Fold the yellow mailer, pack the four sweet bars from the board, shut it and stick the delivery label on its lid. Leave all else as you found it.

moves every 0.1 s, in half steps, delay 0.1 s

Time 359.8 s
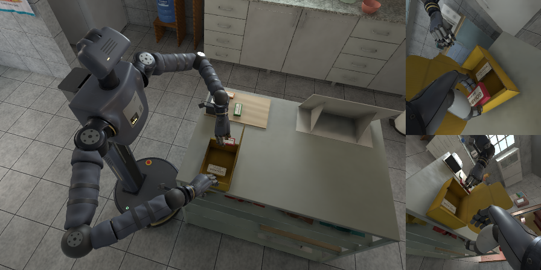C556 R507743346543590502547476585039t515520624i521574625m504574625r487575621l473577609e408694286 L529755412530595492525500597041t515482624i524425625m506427626r490457556l478458551e501714514

L493504442500510500500
L496504466
hold
hold
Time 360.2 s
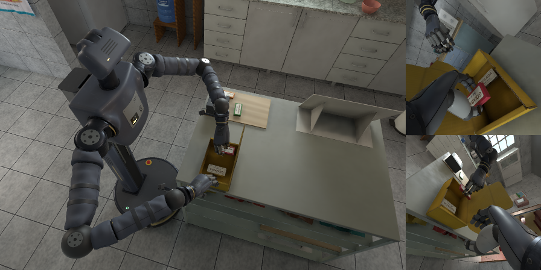C556 R507743346542591503547476585039t515520624i521574625m504574625r487575621l473577609e408695286 L528756403530595491529500596041t515482624i524425625m506427626r490457556l478458551e505715507

hold
hold
L498524492
L496550487
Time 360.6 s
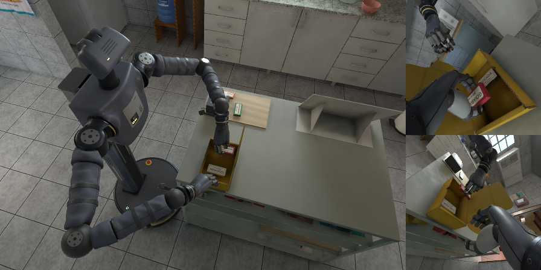C556 R507743346543590502547476585039t515520624i521574625m504574625r487575621l473577609e408695286 L528757403530595490529501596041t515482624i524425625m506427626r490457556l478458551e504716506

L497558489
L498554492
L497550497
L498546499
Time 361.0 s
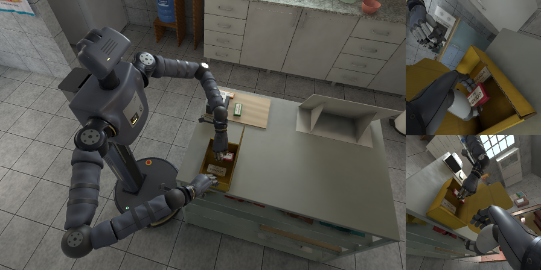C556 R507743346542591502547476585039t515520624i521574625m504574625r487575621l473577609e408695286 L528770401530595491529500596041t515482624i524425625m506427626r490457556l478458551e502722504

L499540498
L499532498
L498524499
L500518500
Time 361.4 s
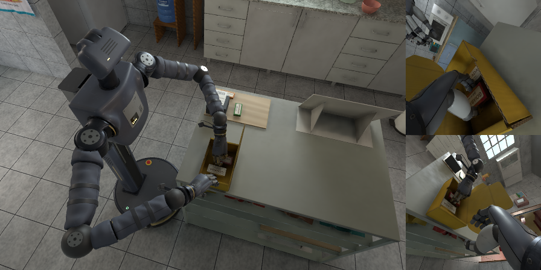C556 R507743346542590502547476585039t515520624i521574625m504574625r487575621l473577609e408695286 L527777401530595491529500596041t515482624i524425625m506427626r490457556l478458551e501724504

L501510502
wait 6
Lt499495499m500505498
Lt501500500m500501500
Lt500501500i500498500m500498500
Lt500502500i500497500m500497500
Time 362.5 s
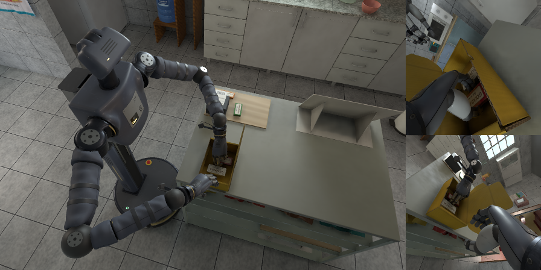C556 R507743346542590503547476585039t515520624i521574625m504574625r487575621l473577609e408695286 L527778401530595490529501596043t515484624i524425624m506426626r490457556l478458551e501726503

Lt500504500i500495500m500496500
Lt500505500i500494501m500493500r500501502l500501501
Lt500503500i500493501r500502504l501503503
Lt500501500i500494501r500501503l500501504
Li500495500r500501506l500501503
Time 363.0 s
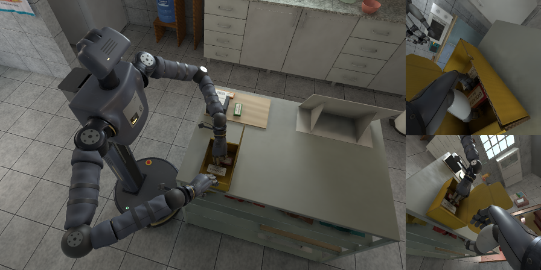C556 R507743346543590502547476585039t515520624i521574625m504574625r487575621l473577609e408695286 L527778401530595490529501596054t515488624i523418625m506419626r490459559l478460553e501725504

Li501496500l501501505
L500500500r500501505
Lr500500502l501500504
L500494500r500500502l500500502
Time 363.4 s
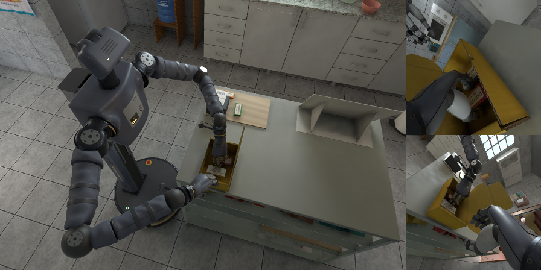C556 R507743346542590502547476585039t515520624i521574625m504574625r487575621l473577609e408695286 L527778401530595490529501596056t515488624i524415625m506418626r490460565l479461558e501725504

L500486500
L501470502i500503500
L501450502i500505500
L502434506
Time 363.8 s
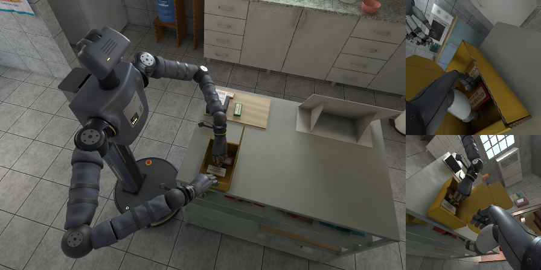C556 R507743346542590503547476585039t515520624i521574625m504574625r487575621l473577609e408695286 L527774401530595491529500596056t515488624i524415625m506418626r490460566l479461560e502723504

L504428513
L507434523501498502500
L509450531501494502500e502468527
L513468544499482502500
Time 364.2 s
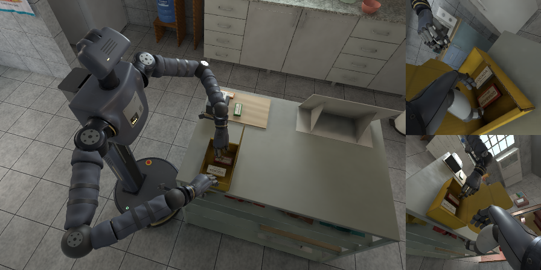C556 R507743346542590503547476585039t515520624i521574625m504574625r487575621l473577609e408695286 L528760404530595491529500596055t515488624i524419625m506418626r490460566l479461560e503718507

R500500500 L518482559495466506500
L522492573492456509500
L527492582493450511500
L530494587495446510500
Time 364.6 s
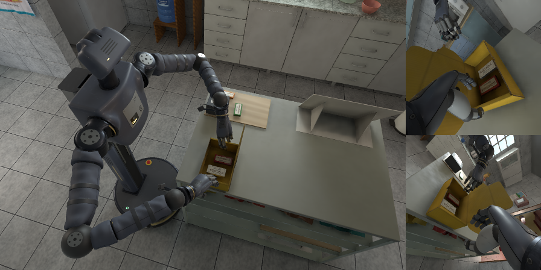C556 R507743346542590503547476585039t515520624i521574625m504574625r487575621l473577609e408694286 L532755417528596494506505600055t515488624i524419625m506418626r490460566l479461560e498714519

L532494586495444510500
L534498586495444510500
L534500586495446510500
L534500586495446510500
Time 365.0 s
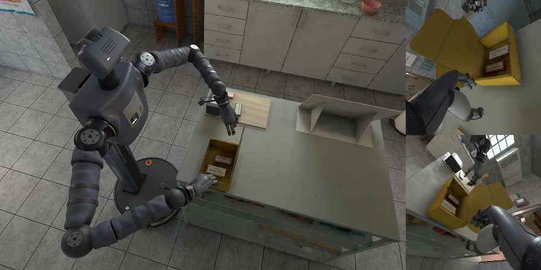C556 R507743346542590503547476585039t515520624i521574625m504574625r487575621l473577609e408694286 L539754436521598500464508593055t515488624i524419625m506418626r490460566l479461560e489711532

L537500587497446509500
L538504587497446511500
L538504587495444512500
L538506587495444510500
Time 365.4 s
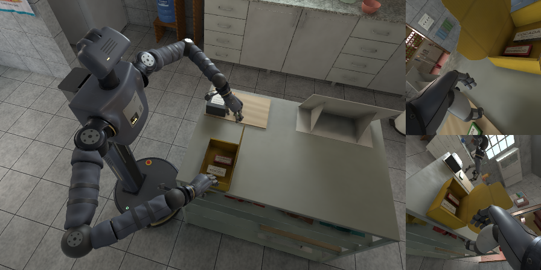C556 R507743346542590503547476585039t515520624i521574625m504574625r487575621l473577609e408694286 L547755455512599503429507570055t515488624i524419625m506418626r490460566l479461560e482707540

L539506589495444510500e482480518
L535506581495448510500e489482512
L533506574495454510500
L522506552496466507500
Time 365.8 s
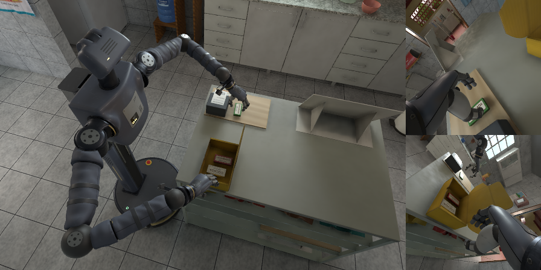C556 R507743346543590502547476585039t515520624i521574625m504574625r487575621l473577609e408694286 L555756476502600501405502531055t515488624i524419625m506418626r490460566l479461560e477702544

L509502522
L501500504
hold
hold
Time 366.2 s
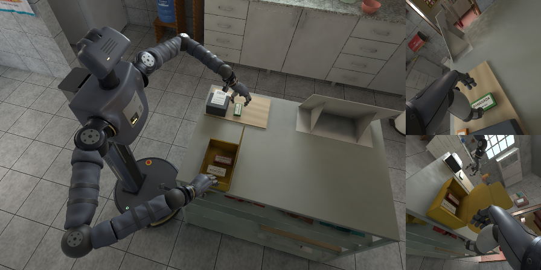C556 R507743346542590502547476585039t515520624i521574625m504574625r487575621l473577609e408694286 L557757481500600500402500521055t515488624i524419625m506418626r490460566l479461560e477702544

hold
hold
L501500498
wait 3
L501526510t500501500i499499500m500499500
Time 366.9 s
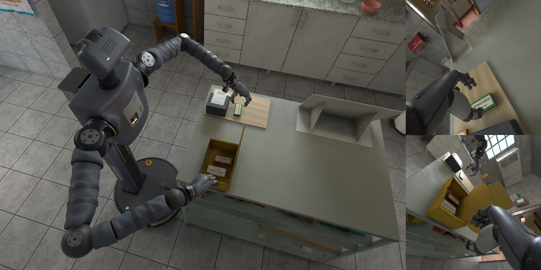C556 R507743346542590503547476585039t515520624i521574625m504574625r487575621l473577609e408694286 L557757481500600500402500521055t515488624i524419625m506418626r490460566l479461560e477702544

L502552520
L503560524i500499500
L502554522500502500500
L502548514
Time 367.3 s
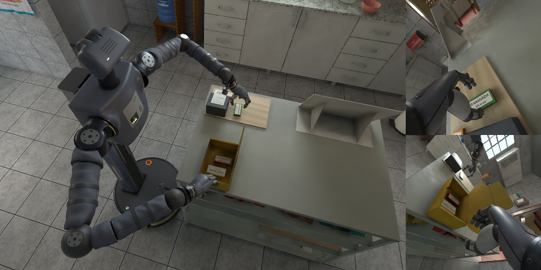C556 R507743346542590502547476585039t515520624i521574625m504574625r487575621l473577609e408694286 L558767485500600500402500521056t515489624i524418625m506418626r490460566l479461560e476704544

L500542506
L499538502
L500532500
L500520500
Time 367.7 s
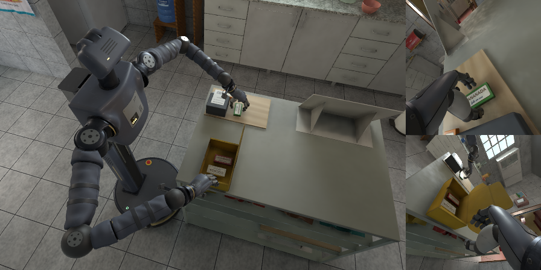C556 R507743346542590503547476585039t515520624i521574625m504574625r487575621l473577609e408694286 L558776486499600500402500522056t515489624i524418625m506418626r490460566l479461560e476707543

L500506500
hold
L500502500
L500502500500500500500t500496500i500504500m500504500
Lt500495500i500505500m500505500
